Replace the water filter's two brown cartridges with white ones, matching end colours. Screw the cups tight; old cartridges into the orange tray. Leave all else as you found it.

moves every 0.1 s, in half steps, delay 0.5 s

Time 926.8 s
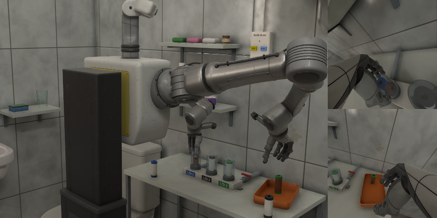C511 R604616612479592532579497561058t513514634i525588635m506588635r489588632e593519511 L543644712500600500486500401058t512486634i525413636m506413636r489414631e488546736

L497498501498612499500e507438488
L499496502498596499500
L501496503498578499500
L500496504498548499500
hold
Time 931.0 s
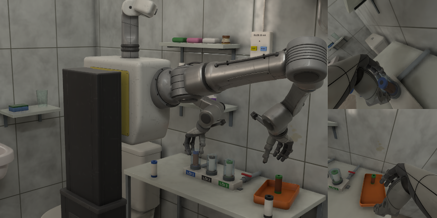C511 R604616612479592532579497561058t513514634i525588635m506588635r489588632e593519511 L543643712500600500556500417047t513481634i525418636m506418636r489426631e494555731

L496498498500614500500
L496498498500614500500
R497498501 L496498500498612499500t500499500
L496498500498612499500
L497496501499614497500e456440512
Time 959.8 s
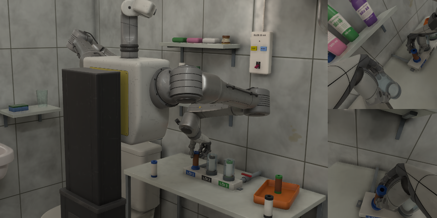C511 R543645712482593533585497553025t515529634i525570636m506570636r489570632e591567628 L497615740500600500409500459043t514479634i525420635m506420636r489426632e403514738

R501492498t504537485i498479492m499488496r500499500 Lt499480496
R501480498t503529489i499481493m500489496 Lt499481496
R499468497t503531488i499480493m501488496 Lt499481496
R499460497t503535485i497478491m500487495 Lt499481496
R502448496t504539482i496476490m499486494 Lt499480496
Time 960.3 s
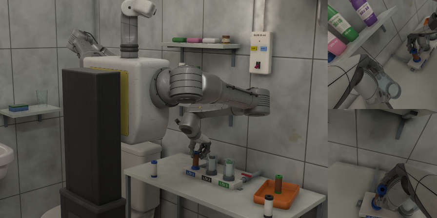C511 R543645712482593533585497553021t516532633i524568635m506569635r489564632e591567628 L497615740500600500409500459043t514479634i525420635m506420636r489426632e403514738

R502434496t504540481i496475489m499485493 Lt499480496
R506422491t504539481 Lt499481496
R515414480500502500500t504539481 Lt499481496
R532416463500504500500t504539481 Lt499481496
R552440441500508500500t504539482 Lt499481496
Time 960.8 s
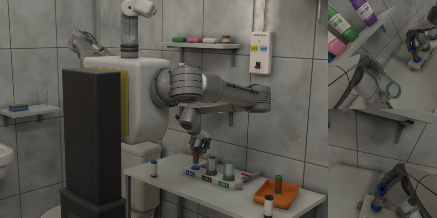C511 R543639712482593533585497553020t516532633i526568635m506570636r489564632e592564628 L497615740500600500409500459043t514479634i525420635m506420636r489426632e403514738

R567466426500510500500t504538482m500485494 Lt499481496
R574488420500510500500t504538483 Lt499481496
R576500419500510500500t504537483i496476490 Lt499481496
R574504418500510500500t503536484m499486494 Lt499481496
R574502418500512500500t503535484i496477490 Lt499481496
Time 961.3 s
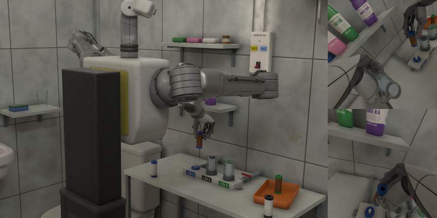C511 R548619707483592534586497551020t516533633i526568635m506570635r489564632e598550624 L497615740500600500409500459043t514479634i525420635m506420636r489426632e403514738

R575502416498512499500t503535485i496477491 Lt499481496
R575502416498512499500t503535485m500486494 Lt499481496
R574502418500510500500t503535485 Lt499481496
R574502418500510500500t503534485 Lt499481496
R574502418500510500500t503534486 Lt499481496
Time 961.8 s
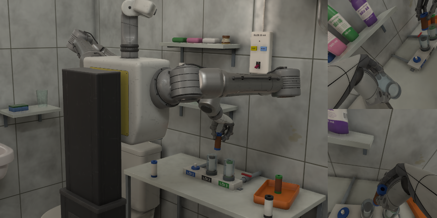C511 R569617684487592537591497542020t516533633i526568635m506569635r489564632e611544597 L497615740500600500409500459043t514479634i525420635m506420636r489426632e403514738

R574500418500512500500t503533486i495478491 Lt499481496
R574500418498512499500t503533486m500487495 Lt499481496
R574502420498512499500t503533486 Lt499481496
R574508420500512500500t503534486 Lt499481496
R570522425500510500500t503534485i496477490 Lt499481496
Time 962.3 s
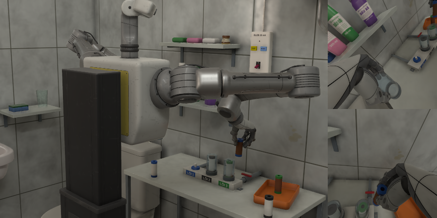C511 R587618665490592537594497533020t516533633i527568635m506569635r489564632e616541575 L497615740500600500409500459043t514479634i525420635m506420636r489426632e403514738

R560546432500508500500t503534485m500486494e486502445 Lt498481496
R547568448500506500500t503534485e493520474 Lt498481496
R528582468500506500500t503535484e502542496 Lt498481496
R512580487t503536484i496476490e505548513 Lt498481496m501507498
R502562496t503536484 Lt498481496
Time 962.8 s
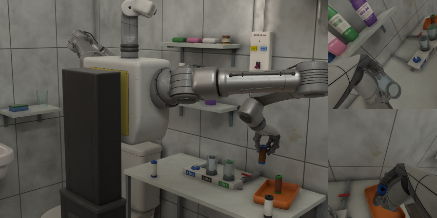C511 R607619644494592538597497523020t516532633i526568635m506569635r489564632e613536548 L497614740500600500409500459043t514479634i525420635m506420636r489426632e403514738

R496536498t503536484 Lt498481496
R497514497t503536484 Lt498481496
Rt503536484 Lt498481496
R498498499t503536484 Lt498481496
Rt503535484 Lt498481496
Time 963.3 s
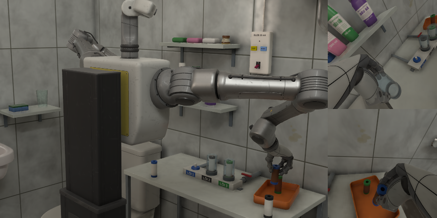C511 R616638635495592538598497519020t516532633i526568635m507569635r489564632e612542541 L497614740500600500409500459044t514479634i525420635m507420636r489426632e403514738

Rt503535485 Lt498481496
Rt503535485 Lt498481496
R498498499t503536484 Lt498481496
Rt503535485 Lt499481496
Rt503535485 Lt499481496
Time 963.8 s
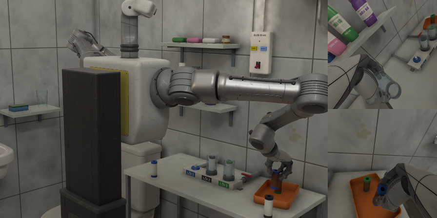C511 R616641635495592538598497519020t516532633i526568635m507569635r489564632e612545542 L497614740500600500409500459044t514479634i525420635m507420636r489426632e403514738

R498498499t503535485 Lt499481496
Rt503535485 Lt499481496
R498500499t503535485 Lt499481496
R499510497t504535485 Lt499481496
R499522497t504535485 Lt499481496
R499536497t504535485 Lt499481496
R498546499t504535485 Lt499481496
R498542499t504535485 Lt499481496
R497532497t504535485 Lt499481496
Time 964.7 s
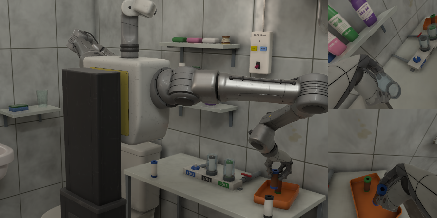C511 R616642635495592538598497519020t516532633i526568635m507569635r489564632e612546542 L497614740500600500409500459044t514479634i525420635m507420636r489426632e403514738

R499522497t504535485 Lt499481496
R499514497t504535485 Lt499481496
Rt504535485 Lt499481496
Rt504535485 Lt499481496
Rt504536485 Lt499481496
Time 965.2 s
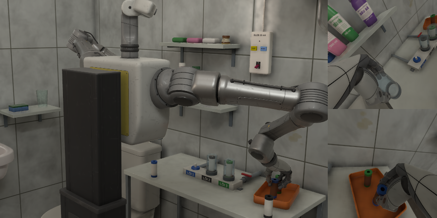C511 R616652635495592538598497519020t516532633i526568635m507569635r489564632e612552545 L497614740500600500409500459044t514479634i525420635m507420636r489426632e403514738

Rt504536485 Lt499481496m499508498
Rt503529489i496480492m499489495 Lt499481496
R498500499t501512497i498492498m500496499 Lt499481496
R498498499t500500499i500501500m500501500 Lt499481496
R498496499t500500499r500501500 Lt499481496
Rt500500499m500501500r500502500 Lt499481496
R498494499t500500501i500501500m500501500 Lt499481496
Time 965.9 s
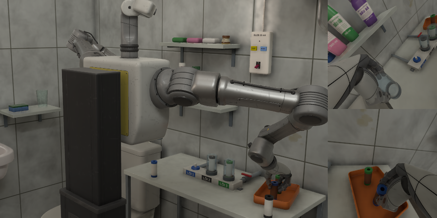C511 R616654635496592538598497519020t516532633i526568635m507569635r489564632e612555545 L497615740500600500409500459044t514479634i525420635m507420636r489426632e403514738

Rt500498500i500502500m500503500r500503500 Lt499481496
R498494499t499495501i500507500m500506500r500508500 Lt499481496
R499494497t499492500i499509500m500509500r500514500 Lt499481496
R499482497t498490500i499511500m500510500r500515500 Lt499481496
R498466499t498490500i499510500m500511500r500515500 Lt499481496
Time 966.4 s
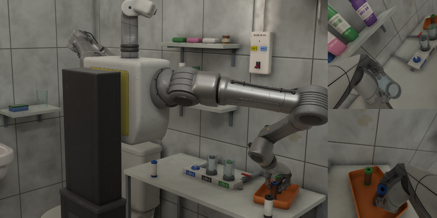C511 R616654635495592538598497519024t515530633i526570636m507571635r489564632e612555545 L497615740500600500409500459043t514479634i525420635m506420636r489426632e403514738

R498438499t498490500i500510500m500510500r500512499e502456490 Lt499481496
R498416499e498442488 Lt499481496
R496400500500498500500i500504500e496432483 Lt499481496
R487398505e494436483 Lt499481496
R459424520500492500500e500464506 Lt499481496
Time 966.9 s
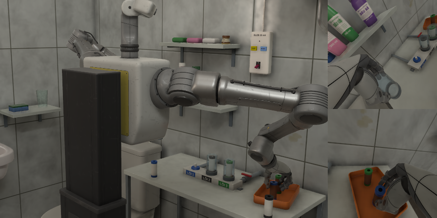C511 R616652635495592538598497519041t514522634i525579636m507580636r489578632e612553545 L497614740500600500409500459043t514479634i525420635m506420636r489426632e403514738

R430456539500486500500e509490536 Lt499481496
R411482550500484500500 Lt499481496
R405494554500484500500 Lt499481496
R403500553499484502500 Lt499481496
R405500552502484501500 Lt499481496
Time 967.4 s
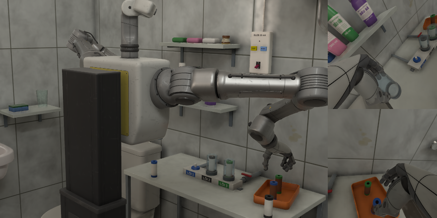C511 R615631636496592538598497519061t512512634i525589636m507590636r489590631e612539540 L497614740500600500409500459043t514479634i525420635m506420636r489426632e403514738

R405498552502482501500e507530589 Lt498481496
R403498551500482500500e500530600 Lt498481496
R403500551500484500500e497532602 Lt498481496
R403500551500484500500 Lt498481496
R405498552500484500500 Lt498481496
